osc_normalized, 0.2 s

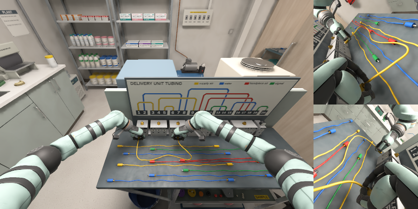R 477 -121 61, 0 0 -100, 14 99 0, 0, tips 15 31 90, 16 45 91, 5 38 53. L 489 104 43, 0 0 -100, -6 100 0, 0, tips 15 -31 90, 16 -44 92, 6 -38 53. Base. Head 0 38. Camera 95 0 642, 77 0 -64, 0 -100 0

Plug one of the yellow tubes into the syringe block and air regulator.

[0.000, 0.000, 0.000, 0.000, 0.000, 0.000, 1.00, 0.000, 0.000, 0.000, 0.000, 0.000, 0.000, 0.000, 0.000, 0.000, 0.023, 0.004, -0.003, 0.000, 0.000, 0.000, 1.00, 0.000, 0.000, 0.000, 0.000, 0.000, 0.000, 0.000, 0.000, 0.000, 0.000, 0.000, 0.000, 0.000, 0.000]
